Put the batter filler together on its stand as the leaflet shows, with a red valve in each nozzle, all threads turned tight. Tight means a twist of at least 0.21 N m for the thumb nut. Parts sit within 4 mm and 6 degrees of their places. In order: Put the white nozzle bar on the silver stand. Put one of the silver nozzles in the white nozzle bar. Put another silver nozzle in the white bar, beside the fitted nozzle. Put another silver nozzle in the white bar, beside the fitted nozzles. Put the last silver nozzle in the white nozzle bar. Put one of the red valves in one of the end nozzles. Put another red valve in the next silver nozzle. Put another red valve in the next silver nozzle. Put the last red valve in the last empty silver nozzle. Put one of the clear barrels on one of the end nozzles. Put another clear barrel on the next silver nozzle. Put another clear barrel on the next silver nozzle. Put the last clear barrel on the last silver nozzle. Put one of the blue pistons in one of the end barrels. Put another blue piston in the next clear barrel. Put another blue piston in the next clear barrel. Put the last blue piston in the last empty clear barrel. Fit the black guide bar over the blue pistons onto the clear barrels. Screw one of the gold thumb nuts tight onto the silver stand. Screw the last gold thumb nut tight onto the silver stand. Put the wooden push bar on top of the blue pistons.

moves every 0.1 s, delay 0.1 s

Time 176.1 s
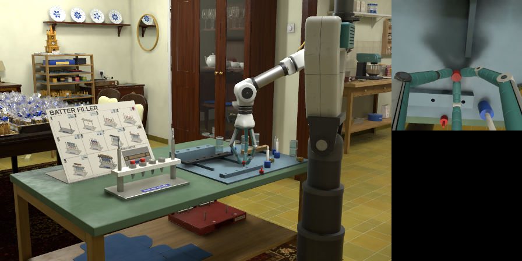C511 R550620696501600500597499526014t500485699i512506700m489506700e626505711

R501495499t500504499i493497498m505497498
R501488499
R501480498i493497498
R500479498i493496497
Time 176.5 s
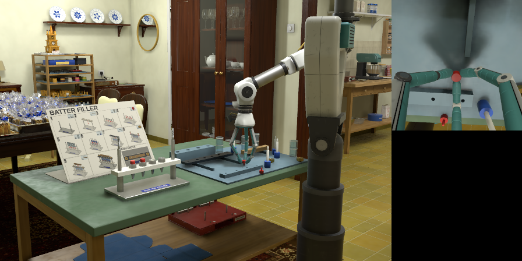C511 R550619696501600500597499526014t500486699i511506700m489506700e627505711

R500484498
hold
hold
Rt500505498m506496497
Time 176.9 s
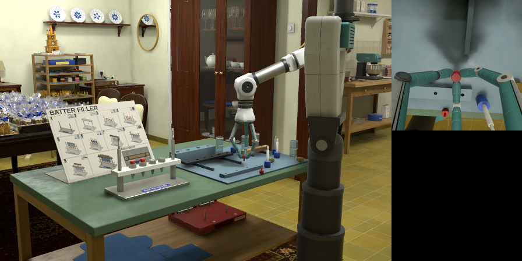C511 R550614696501600500597499526014t500486699i511506700m488506700e628504711

hold
Rm507496497
R496492495
R489480489i492496497e495493502
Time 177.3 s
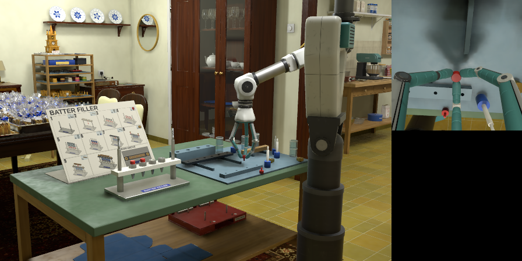C511 R550614696501600500597499526013t500486699i511506700m489506699e628504711

R477471478
R464469467
R454472458499500500500
R449475453
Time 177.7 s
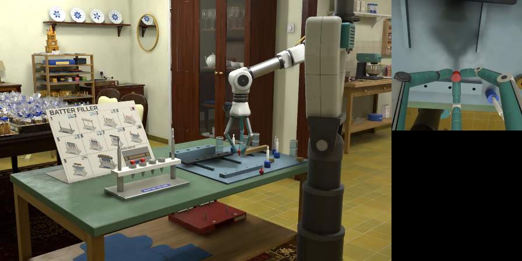C511 R542607690500600500597500526013t500486699i511506699m489506699e623502712

R447476451
R447476451
R447476451
R447476451499500500500e438497490
